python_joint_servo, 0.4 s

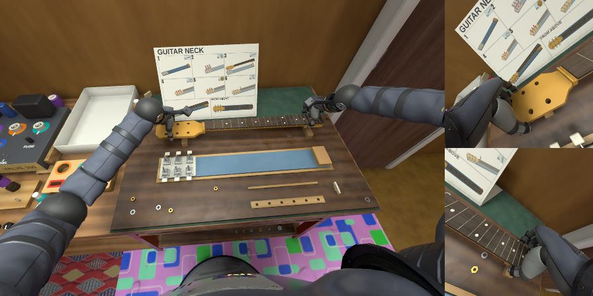R joints 91 63 -120 83 64 -30 46, 607 -433 938, 0 0 -100, 100 -7 0, 31, tips 15 14 124, 15 76 125, 6 44 66, -9 40 58, -21 40 53. L joints 44 18 -46 82 20 -73 37, 646 104 931, 0 1 -100, -100 8 0, 48, tips 15 -3 125, 15 -89 126, 7 -44 65, -10 -41 58, -21 -40 52. Torso joints 789. Base. Head -9 54. Camera 124 -12 1492, 58 -9 -81, -16 -99 0
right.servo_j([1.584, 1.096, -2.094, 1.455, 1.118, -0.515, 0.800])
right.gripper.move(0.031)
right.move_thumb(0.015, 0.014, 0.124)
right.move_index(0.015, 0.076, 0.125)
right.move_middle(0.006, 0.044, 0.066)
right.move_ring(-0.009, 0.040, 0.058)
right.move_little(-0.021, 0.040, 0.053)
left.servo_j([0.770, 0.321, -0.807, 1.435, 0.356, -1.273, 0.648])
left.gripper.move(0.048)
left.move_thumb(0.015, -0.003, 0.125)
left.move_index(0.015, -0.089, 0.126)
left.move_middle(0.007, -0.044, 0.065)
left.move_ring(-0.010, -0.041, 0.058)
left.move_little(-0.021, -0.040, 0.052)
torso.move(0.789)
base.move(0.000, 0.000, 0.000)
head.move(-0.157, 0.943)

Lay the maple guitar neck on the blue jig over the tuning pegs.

right.servo_j([1.616, 1.307, -2.076, 1.752, 0.928, -0.614, 0.917])
right.gripper.move(0.016)
right.move_thumb(0.017, 0.045, 0.117)
right.move_index(0.019, 0.047, 0.117)
right.move_middle(0.006, 0.045, 0.063)
right.move_ring(-0.010, 0.042, 0.056)
right.move_little(-0.021, 0.040, 0.052)
left.servo_j([0.660, 0.433, -0.812, 1.753, 0.338, -1.416, 0.748])
left.gripper.move(0.034)
left.move_thumb(0.017, -0.034, 0.121)
left.move_index(0.018, -0.058, 0.122)
left.move_middle(0.007, -0.045, 0.063)
left.move_ring(-0.011, -0.042, 0.057)
left.move_little(-0.021, -0.041, 0.052)
